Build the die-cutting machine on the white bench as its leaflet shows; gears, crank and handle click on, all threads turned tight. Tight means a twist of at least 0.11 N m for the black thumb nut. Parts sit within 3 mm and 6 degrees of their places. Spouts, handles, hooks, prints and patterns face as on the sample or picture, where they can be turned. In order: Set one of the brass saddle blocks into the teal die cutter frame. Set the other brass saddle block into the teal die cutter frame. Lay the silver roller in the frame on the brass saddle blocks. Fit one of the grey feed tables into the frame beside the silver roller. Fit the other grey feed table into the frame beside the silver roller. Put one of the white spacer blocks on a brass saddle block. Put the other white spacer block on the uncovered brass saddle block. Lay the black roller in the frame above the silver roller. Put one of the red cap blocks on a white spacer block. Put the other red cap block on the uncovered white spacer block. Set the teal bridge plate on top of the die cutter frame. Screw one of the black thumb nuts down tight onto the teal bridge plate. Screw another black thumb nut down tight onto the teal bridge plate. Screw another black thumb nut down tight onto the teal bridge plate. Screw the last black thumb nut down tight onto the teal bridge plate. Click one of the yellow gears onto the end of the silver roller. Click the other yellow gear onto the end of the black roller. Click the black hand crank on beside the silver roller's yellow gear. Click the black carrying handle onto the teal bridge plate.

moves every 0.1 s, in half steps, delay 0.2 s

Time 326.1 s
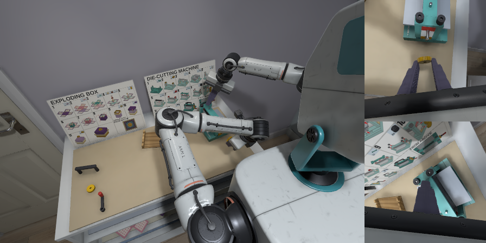C546 R524666435468594512588534467000e609603387 L547682384485586548583484554031e483608348

L482522542502514520500
L483512536500508513500
L490506519
hold
L500500500
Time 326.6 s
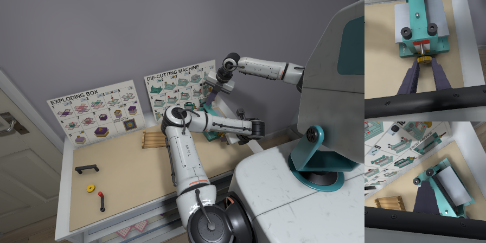C546 R524666435468594512588534467000e609603387 L543689395476582552591500542031e488609350

hold
R500502500
R500508500 L497500506
R500516500 L495498512
R501520502501500502500 L494498515
R501518502 L495500512
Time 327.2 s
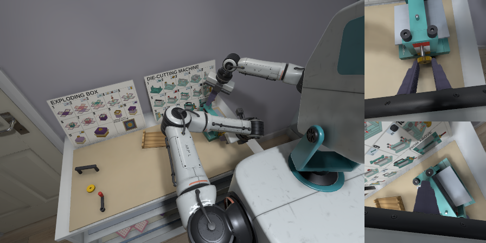C546 R524667435468594512588534467000e609603387 L542689396476582552591500542031e488609350

R502518499 L498500508
R501520497
R499514498
L500500500
hold
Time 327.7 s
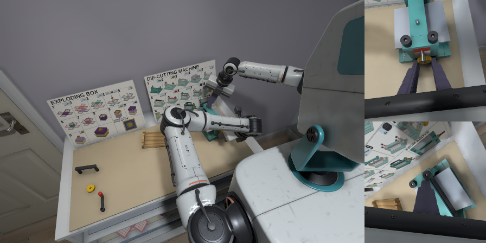C546 R525671435467594513588535467000e610605387 L541689398476582552591500542031e487609350

hold
R500512496 L497500506501502502500
R501516493 L493500513503502501500
R501520490 L492498518503500501500
R503522489 L490498519
R502524487 L490498519
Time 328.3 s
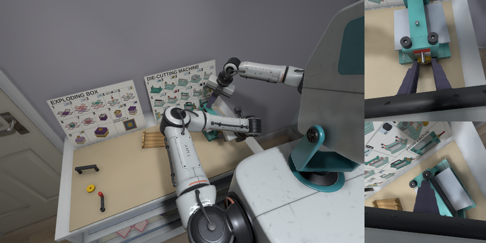C546 R525671435467593513587536467000e611605387 L541689399476582553591500541031e487609350

L490498519505500502500
R502524487
hold
hold
L489498522
R504526486 L488498525
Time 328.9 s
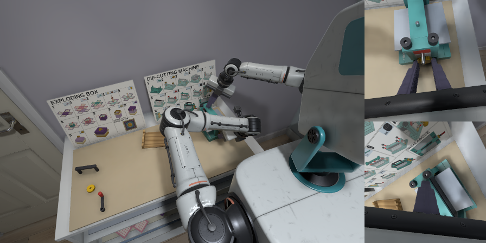C546 R525671435466593515587537467000e612605388 L541689399476582552591500541031e487609350

R503528485 L488498527
R505528484 L485498531506500503500
R504530482 L484498534
R506532481 L482498535508500502500
L482498537
R506534478 L479498541
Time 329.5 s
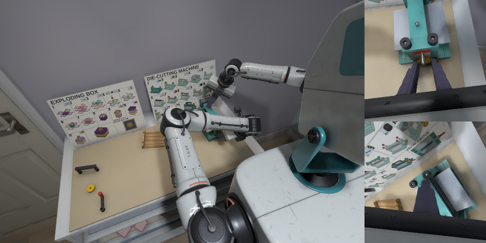C546 R525671435466593516587538467000e613605388 L541689399476582552591501541031e487609350

hold
hold
R503528485 L486498528508498502500
R501522490 L491498516505498502500
R499518494 L497498506503498501500e500494500
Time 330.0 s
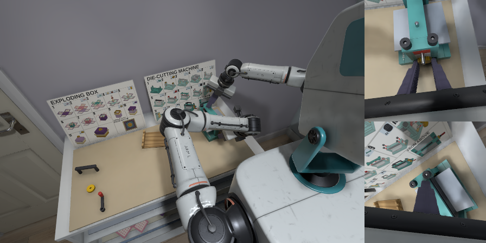C546 R525671435465592516586538467000e613605388 L541689399477582552591500541031e487609350

R498514496 L499498498e500492500
L502498495
L504500491
R499512498 L503498494500500500500
hold
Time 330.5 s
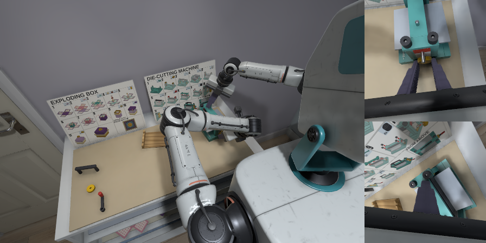C546 R525671435467594513587535467000e611605387 L541689398476582552591500541031e487609350

hold
L500500500
L499500503500500500513
L497500504
hold
L499500503
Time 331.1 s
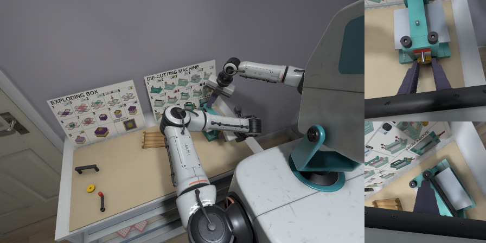C546 R525671435467594513588535467000e611605387 L541689398476582552591500541031e487609350

hold
hold
hold
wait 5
L506480485
L510456472499498498500
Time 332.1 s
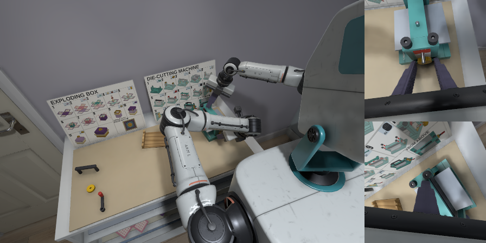C546 R525671435467594513588535467000e611605387 L541689399476582553591500541044e487609350

L500440466500492491500
L489440467501488486500
L490462478500490488500e465508490
Le483546498
Re497500499 Le492568502
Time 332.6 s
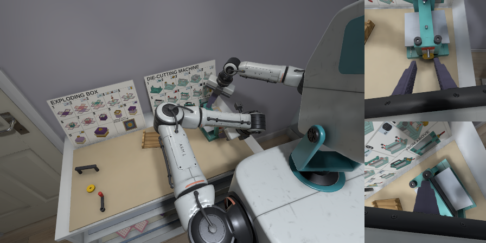C546 R525671435467594513588535467000e611605387 L541676391479583552589493546044e483603348

Le493572499
Le496566497
L492500498499498498507e492554493
L465486485500488488500e458512482
L439474472502480478500e426492465
